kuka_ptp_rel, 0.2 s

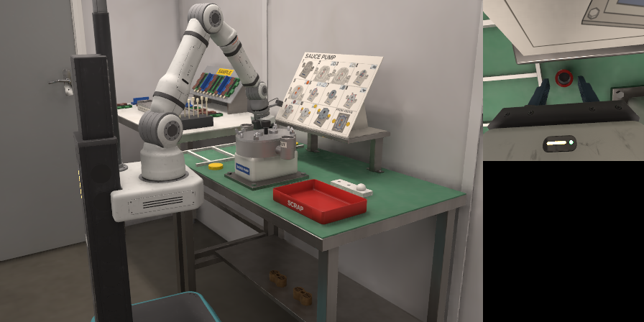R joints -23 27 116 -9 24 23, 544 194 63, 24 4 -97, 14 -99 0, 54. Torso joints 420. Base. Camera -307 -1525 529, 38 89 -27, 92 -40 -2

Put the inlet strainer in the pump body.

PTP_REL {A1 0.03, A2 0.51, A3 -0.03, A4 -0.13, A5 -0.47, A6 0.12}
